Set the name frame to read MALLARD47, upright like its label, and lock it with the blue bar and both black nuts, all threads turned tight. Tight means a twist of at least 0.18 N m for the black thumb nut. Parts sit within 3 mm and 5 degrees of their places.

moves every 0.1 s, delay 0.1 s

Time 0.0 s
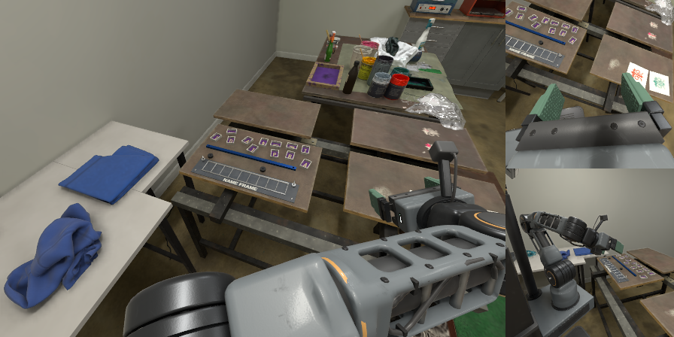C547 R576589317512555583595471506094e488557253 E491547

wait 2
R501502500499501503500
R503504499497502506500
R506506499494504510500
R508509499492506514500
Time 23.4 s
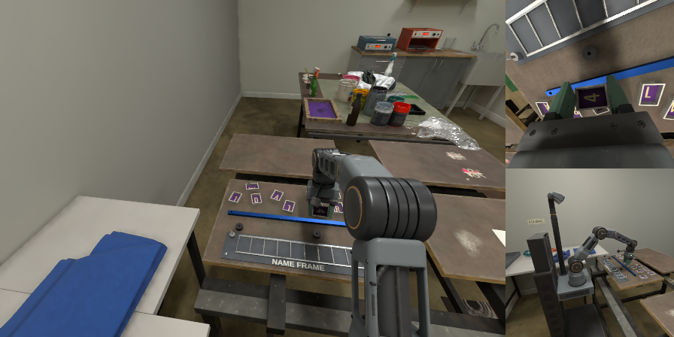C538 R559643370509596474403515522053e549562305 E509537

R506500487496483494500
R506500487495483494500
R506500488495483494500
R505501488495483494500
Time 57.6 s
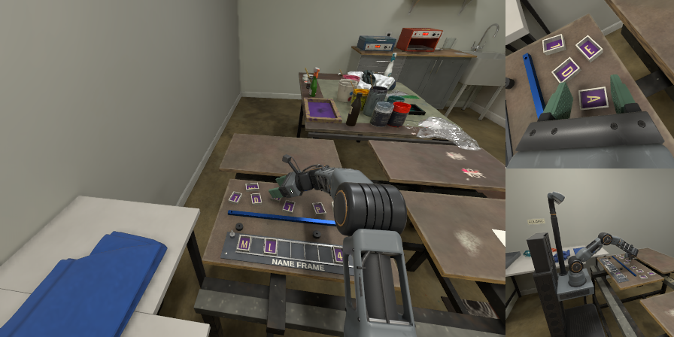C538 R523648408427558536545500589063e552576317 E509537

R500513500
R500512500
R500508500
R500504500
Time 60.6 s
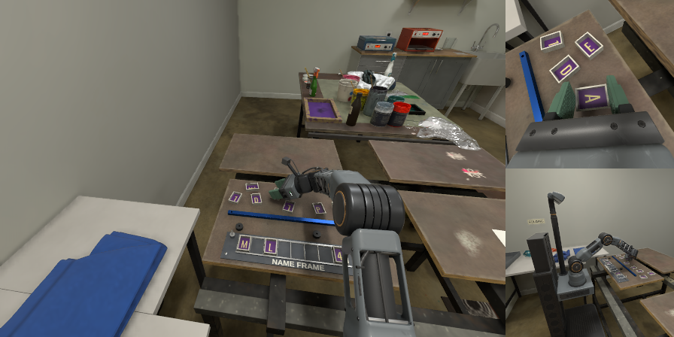C538 R522648407427558535544500590053e552575317 E509537

R488485470500495499500
R485488461500493499497
R484492457500493500500
R483495455500493501500
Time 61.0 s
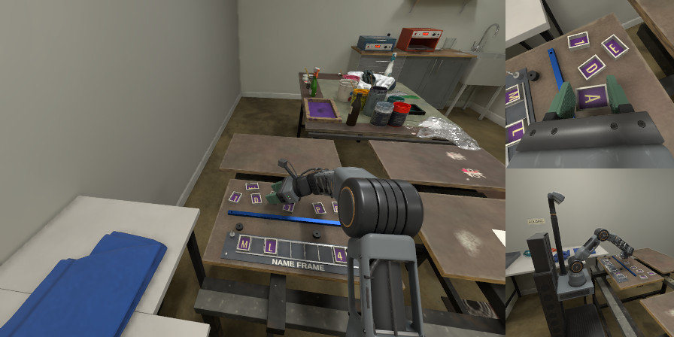C538 R516642391425559530536499593053e549564308 E509537

R482498455500492500497
R483500455499492500500
R483503455499492500500
R483506455500492500500
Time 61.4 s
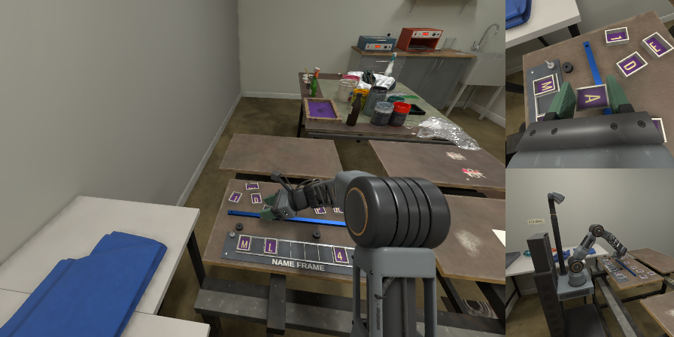C538 R509642372422559521526500597053e547556298 E509537

R483509456500492500500
R484510458499493500500
R488510466500494500500
R492508476500495500500
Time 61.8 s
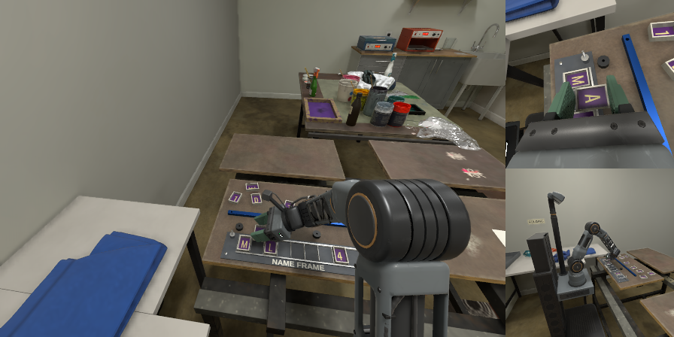C538 R502646355420559513516499599053e544553293 E509537

R496506487
hold
hold
hold
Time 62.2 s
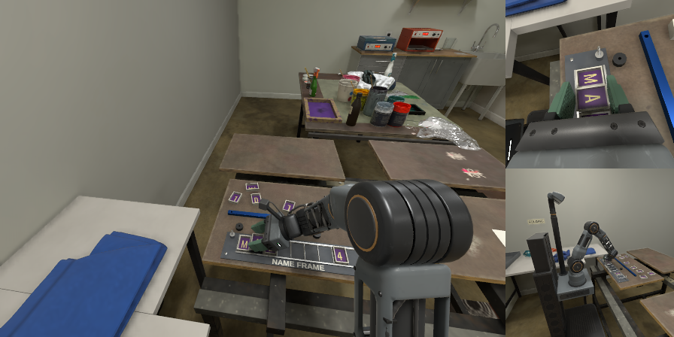C538 R501648351420559511514500599053e544552292 E509537

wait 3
R500501500
R500503499
R500506499500500501500
R500507499
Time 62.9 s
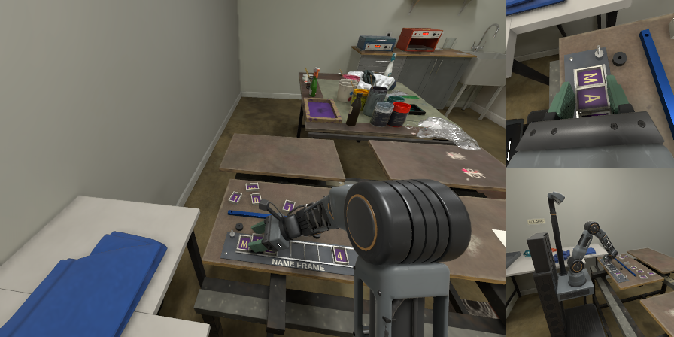C538 R501649351419558511514500599053e544553293 E509537

R501506500
R501505500
R500505500
R500504500
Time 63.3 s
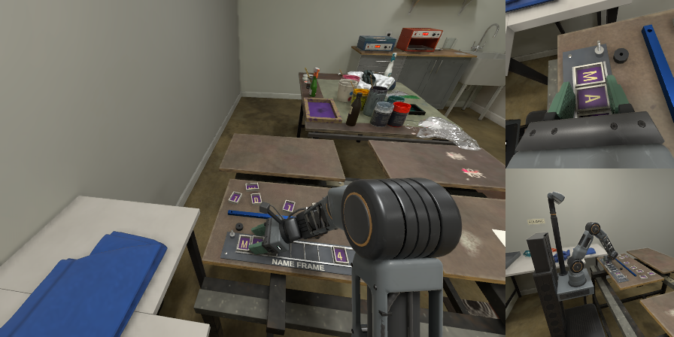C538 R501651351419558511514500599053e544554295 E509537

R500502500
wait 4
R500501500500500500510
R500501500500500500509
hold
hold
hold
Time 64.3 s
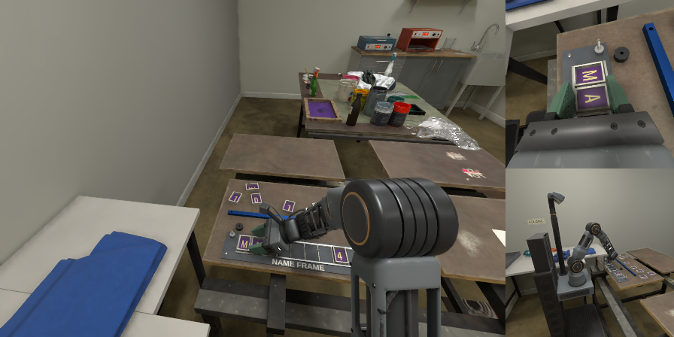C538 R501652351419558511514500599054e544554296 E509537

hold
hold
hold
R500497500
R500494500
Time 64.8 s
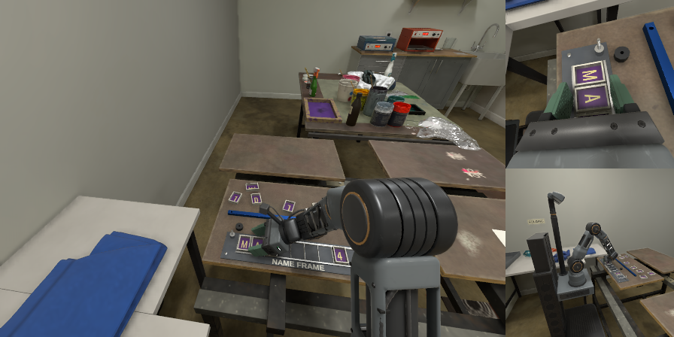C538 R501652351419558511514500599062e544554295 E509537

R500490500
R500488502
R500485510501499500500
R500484520500497500500
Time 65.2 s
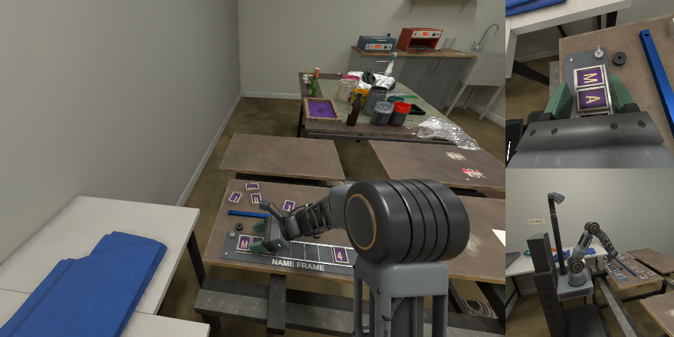C538 R501647353419558511513500599062e544553293 E509537

R500486532500495500500
R500489543500494500500
R500492548500493500500
R500496548500493500500
